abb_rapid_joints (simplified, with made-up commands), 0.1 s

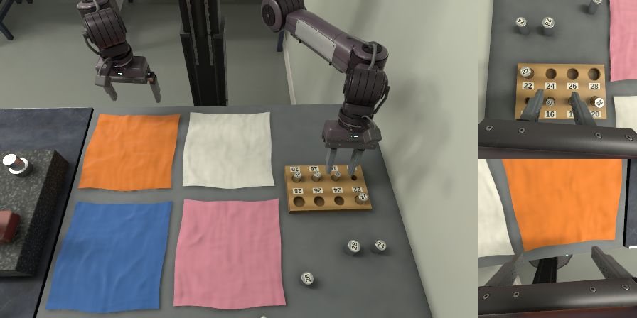R joints -17 -2 -12 122 -21 -107 32, 340 -121 1023, 0 0 -100, 0 -100 0, 110. L joints 9 5 37 90 -52 -73 16, 522 413 1002, 42 0 -91, 0 -100 0, 44. Torso joints 945. Base. Camera 859 180 1626, -49 -2 -87, -5 100 1
T_ROB_R: MoveAbsJ [-17.3,-2.3,-12.4,122.0,-21.1,-106.6,31.5], v10, fine, tool0;
T_ROB_R: g_MoveTo 110.0;
T_ROB_L: MoveAbsJ [9.1,4.7,36.6,89.9,-52.4,-73.5,16.4], v10, fine, tool0;
T_ROB_L: g_MoveTo 43.7;
Set_torso [945.3];
Set_base [0.0,0.0,0.0];

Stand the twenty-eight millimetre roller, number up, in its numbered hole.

T_ROB_R: MoveAbsJ [-17.5,-2.3,-12.4,122.2,-21.1,-106.5,31.4], v10, fine, tool0;
T_ROB_L: MoveAbsJ [10.2,5.0,37.8,89.1,-53.3,-73.8,16.0], v100, fine, tool0;
